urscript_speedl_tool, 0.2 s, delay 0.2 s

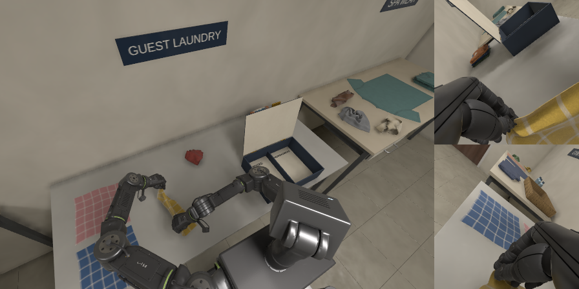R -125 941 268, -12 99 -3, -95 -12 -28, 0, tips 12 35 106, 19 43 106, 3 40 107, -10 38 102, -23 40 92. L -237 941 476, 13 99 5, -78 13 -61, 0, tips 12 -44 102, 19 -44 106, 3 -41 105, -11 -38 102, -23 -40 92. Base. Camera 1116, 4 77 64, 100 -5 0

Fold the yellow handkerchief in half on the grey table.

speedl(in_tool([0.002, -0.001, 0.102, 0.12, 0.01, -0.01]), a=5) # right
rq_move(255) # right
set_thumb([0.000, 0.000, 0.000]) # right
set_index([0.000, 0.000, 0.000]) # right
set_middle([0.000, 0.000, 0.000]) # right
set_ring([0.000, 0.000, 0.000]) # right
set_little([0.000, 0.000, 0.000]) # right
speedl(in_tool([0.000, 0.012, 0.097, -0.12, 0.04, 0.01]), a=5) # left
rq_move(254) # left
set_thumb([0.000, 0.000, 0.000]) # left
set_index([0.000, 0.000, 0.000]) # left
set_middle([0.000, 0.000, 0.000]) # left
set_ring([0.000, 0.000, 0.000]) # left
set_little([0.000, 0.000, 0.000]) # left
set_base([0.000, 0.000, 0.00])
